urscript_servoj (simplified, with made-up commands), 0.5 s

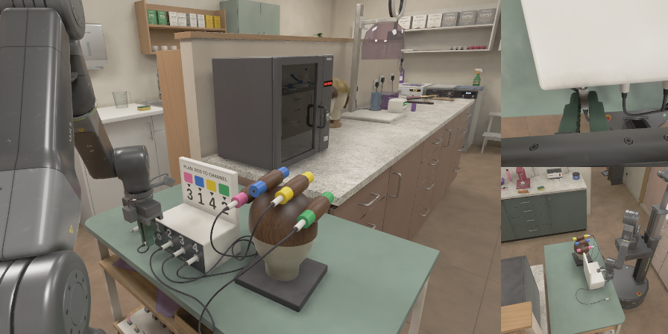R joints -54 47 96 -2 36 54, 385 337 868, 2 0 -100, 3 -100 0, 10. Torso joints 497. Base. Camera 37 -359 1327, 70 63 -34, 67 -75 -3
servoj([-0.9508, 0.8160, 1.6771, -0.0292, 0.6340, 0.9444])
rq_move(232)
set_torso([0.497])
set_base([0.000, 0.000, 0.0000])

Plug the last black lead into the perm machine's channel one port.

servoj([-0.9203, 0.8333, 1.6285, -0.0265, 0.6648, 0.9107])
rq_move(255)
set_base([0.000, 0.000, 0.0001])
